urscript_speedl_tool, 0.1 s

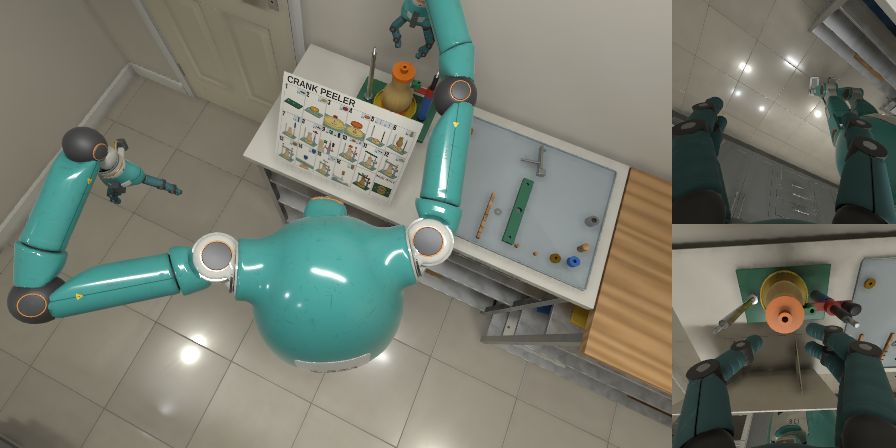R 207 834 783, -2 100 -4, 91 0 -42, 48, tips 0 -33 145, 12 32 147, -12 32 147. L -473 855 349, 0 100 0, 100 0 9, 126, tips 0 75 145, 12 -74 147, -12 -74 147. Base. Camera 1131, 0 95 30, 100 0 0

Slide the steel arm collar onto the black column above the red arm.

speedl(in_tool([-0.002, -0.002, -0.005, 0.00, 0.00, 0.00]), a=5) # right
rq_move(159) # right
set_thumb([0.000, 0.000, 0.000]) # right
set_index([0.000, 0.000, 0.000]) # right
set_middle([0.000, 0.000, 0.000]) # right
speedl(in_tool([0.000, 0.000, 0.000, 0.00, 0.00, 0.00]), a=5) # left
rq_move(0) # left
set_thumb([0.000, 0.000, 0.000]) # left
set_index([0.000, 0.000, 0.000]) # left
set_middle([0.000, 0.000, 0.000]) # left
set_base([0.000, 0.000, 0.00])
